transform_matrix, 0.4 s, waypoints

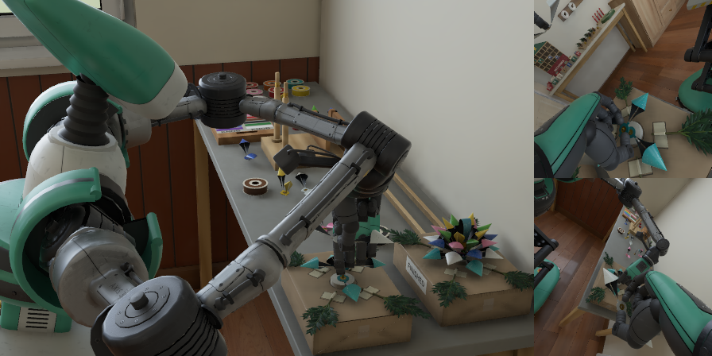R 423 -238 257, 1 3 -100, 19 98 3, 7, tips 18 31 107, 18 61 108, 7 44 68, -10 41 60, -21 40 55. L 500 -48 87, -1 -3 -100, 45 89 -3, 8, tips 17 -30 107, 19 -61 108, 7 -45 64, -10 -42 58, -21 -41 53. Base. Camera 99 -1099 774, 22 88 -42, 97 -24 0
right matrix: -0.982 0.189 0.008 0.423 0.189 0.981 0.032 -0.238 -0.002 0.033 -0.999 0.257; gripper: 0.007; thumb: 0.018 0.031 0.107; index: 0.018 0.061 0.108; middle: 0.007 0.044 0.068; ring: -0.010 0.041 0.060; little: -0.021 0.040 0.055
left matrix: -0.891 0.453 -0.012 0.500 0.453 0.891 -0.033 -0.048 -0.004 -0.035 -0.999 0.087; gripper: 0.008; thumb: 0.017 -0.030 0.107; index: 0.019 -0.061 0.108; middle: 0.007 -0.045 0.064; ring: -0.010 -0.042 0.058; little: -0.021 -0.041 0.053
base: 0.000 0.000 0.000

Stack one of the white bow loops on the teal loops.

right matrix: -0.982 0.189 0.008 0.424 0.190 0.981 0.032 -0.238 -0.002 0.033 -0.999 0.257; gripper: 0.004; thumb: 0.018 0.032 0.106; index: 0.019 0.058 0.107
left matrix: -0.904 0.427 0.015 0.500 0.426 0.903 -0.049 -0.048 -0.035 -0.038 -0.999 0.076; gripper: 0.004; thumb: 0.017 -0.032 0.105; index: 0.019 -0.057 0.106; ring: -0.010 -0.042 0.057; little: -0.021 -0.040 0.053
